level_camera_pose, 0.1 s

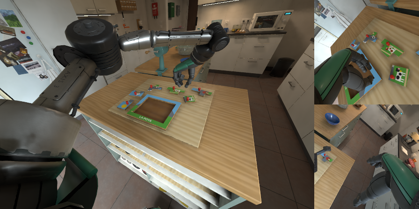R 314 -79 290, 0 100 0, 51 0 86, 96, tips 15 -12 123, 21 106 124, 4 106 125, -13 107 122, -28 104 102. L 104 251 451, 0 100 -1, 75 0 -66, 14, tips 15 -32 123, 24 -62 124, 6 -62 124, -10 -40 65, -21 -40 59. Base. Head 31 30. Camera 380, -6 62 78, 100 9 0
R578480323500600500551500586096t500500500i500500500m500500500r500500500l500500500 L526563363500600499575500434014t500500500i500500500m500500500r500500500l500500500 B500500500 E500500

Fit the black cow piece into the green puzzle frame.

R578480322 L532574367501600499587499451004t501490497i499504499m500504499r500500498l500500499
